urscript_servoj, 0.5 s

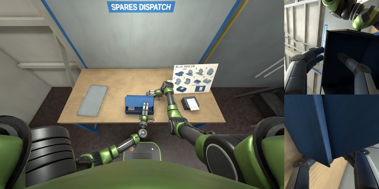R joints -1 20 69 18 -86 -84, 600 -62 851, 9 85 -53, 5 52 85, 27, tips 0 -22 145, 12 22 147, -12 21 147. L joints -58 -15 90 -88 -49 100, 447 -32 964, 87 -13 47, 47 -7 -88, 33, tips 0 23 145, 12 -26 146, -12 -28 146. Torso joints 677. Base. Head 0 58. Camera 102 0 1668, 53 0 -85, 0 -100 0
servoj([-0.0139, 0.3425, 1.1978, 0.3158, -1.5036, -1.4689]) # right
rq_move(201) # right
set_thumb([0.000, -0.022, 0.145]) # right
set_index([0.012, 0.022, 0.147]) # right
set_middle([-0.012, 0.021, 0.147]) # right
servoj([-1.0130, -0.2620, 1.5687, -1.5293, -0.8478, 1.7436]) # left
rq_move(188) # left
set_thumb([0.000, 0.023, 0.145]) # left
set_index([0.012, -0.026, 0.146]) # left
set_middle([-0.012, -0.028, 0.146]) # left
set_torso([0.677])
set_base([0.000, 0.000, 0.0000])
set_head([0.0011, 1.0114])

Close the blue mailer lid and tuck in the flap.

servoj([-0.0146, 0.3393, 1.2025, 0.3162, -1.5043, -1.4701]) # right
rq_move(200) # right
set_index([0.012, 0.023, 0.147]) # right
servoj([-1.0781, -0.3180, 1.7269, -1.2860, -0.9328, 1.5305]) # left
rq_move(179) # left
set_thumb([0.000, 0.026, 0.145]) # left
set_index([0.012, -0.028, 0.146]) # left
set_base([0.000, 0.000, 0.0001])
